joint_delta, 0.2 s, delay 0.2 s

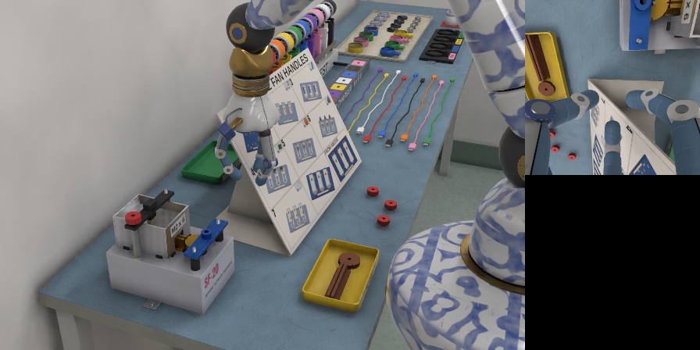R joints 9 26 -1 106 0 47 23, 499 -71 191, 0 -1 -100, 85 -53 0, 33, tips 0 -25 147, 21 12 146, -21 12 146. Torso joints 589. Base. Camera 122 797 714, 33 -81 -49, -92 -38 0

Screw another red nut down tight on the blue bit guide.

R652437531602480464148499t500501500i500500500m501501501
